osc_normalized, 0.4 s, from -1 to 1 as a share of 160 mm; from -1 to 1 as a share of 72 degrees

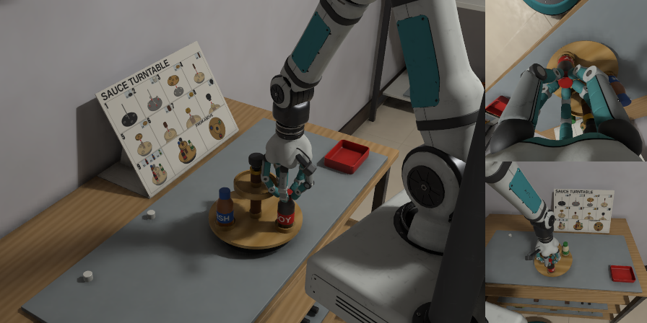R 441 -56 154, 0 0 -100, 97 23 0, 22, tips 0 -20 147, 18 -6 147, 11 15 147, -11 15 147, -19 -6 147. Base. Camera -256 758 931, 60 -58 -55, -70 -72 0

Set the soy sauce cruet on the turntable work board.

[-0.049, 0.107, 0.163, 0.002, 0.003, -0.056, 0.94, 0.000, 0.057, -0.034, -0.076, 0.024, -0.051, -0.043, -0.066, -0.052, 0.047, -0.062, -0.055, 0.077, 0.023, -0.051, 0.000, 0.000, 0.000]
